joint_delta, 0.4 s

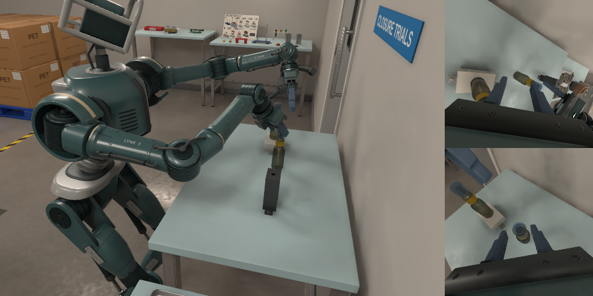R joints 79 0 -65 74 -119 70 14, 559 159 1006, 39 54 -74, 81 -58 0, 48. L joints 91 49 -70 63 -71 88 -159, 593 296 1042, 20 -53 -83, 2 -84 54, 49. Torso joints 335. Base. Camera 607 -837 1456, -21 86 -47, 97 25 2

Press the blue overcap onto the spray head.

R558566552610560597544500 B500500500
